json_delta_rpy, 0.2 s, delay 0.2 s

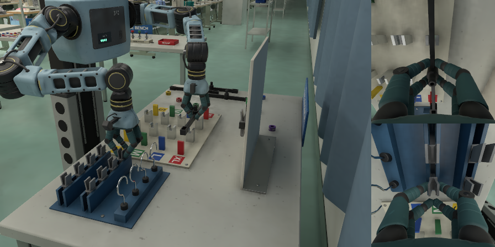R 443 -351 66, 0 0 -100, -99 -17 0, 9, tips 19 -12 130, 19 13 131, -19 6 128, -19 -6 128. L 517 -42 86, -1 0 -100, 99 17 0, 2, tips 19 8 130, 19 -10 130, -19 -9 130, -19 9 130. Base. Camera 1000 -1007 523, -44 80 -40, 88 48 0

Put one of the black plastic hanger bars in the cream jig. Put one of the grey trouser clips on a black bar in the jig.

{"right": {"grip": 0.00}, "left": {"grip": 0.00}}
